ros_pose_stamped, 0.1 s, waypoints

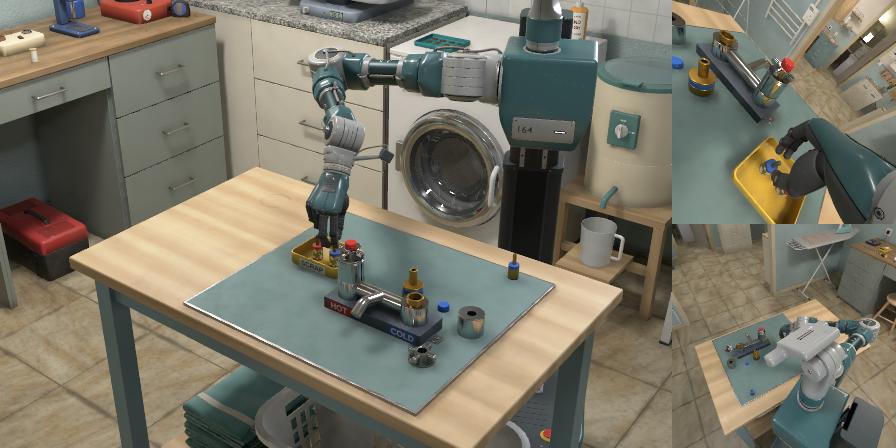R 394 -386 78, 0 0 -100, 99 -11 0, 23, tips 15 27 124, 24 65 125, 7 66 125, -10 43 56, -22 42 51. Base. Camera 2014 59 1001, -85 -23 -47, -26 97 -1
pose: {position: {x: 0.3937, y: -0.3864, z: 0.0777}, orientation: {x: -0.746, y: -0.666, z: 0.000, w: 0.001}}
gripper: {position: 0.0226}
thumb: {thumb_x: 0.0148, thumb_y: 0.0275, thumb_z: 0.1242}
index: {index_x: 0.0242, index_y: 0.0646, index_z: 0.1252}
middle: {middle_x: 0.0065, middle_y: 0.0657, middle_z: 0.1253}
ring: {ring_x: -0.0099, ring_y: 0.0426, ring_z: 0.0559}
little: {little_x: -0.0221, little_y: 0.0421, little_z: 0.0509}
base: {forward: 0.0000, left: 0.0000, turn_left: 0.000}

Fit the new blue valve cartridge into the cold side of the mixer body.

pose: {position: {x: 0.3932, y: -0.3832, z: 0.1122}, orientation: {x: -0.743, y: -0.669, z: 0.001, w: 0.004}}
gripper: {position: 0.0324}
thumb: {thumb_x: 0.0149, thumb_y: 0.0229, thumb_z: 0.1242}
index: {index_x: 0.0242, index_y: 0.0700, index_z: 0.1252}
middle: {middle_x: 0.0064, middle_y: 0.0702, middle_z: 0.1253}
ring: {ring_x: -0.0099, ring_y: 0.0416, ring_z: 0.0599}
little: {little_x: -0.0221, little_y: 0.0410, little_z: 0.0539}
base: {forward: -0.0001, left: 0.0000, turn_left: -0.001}
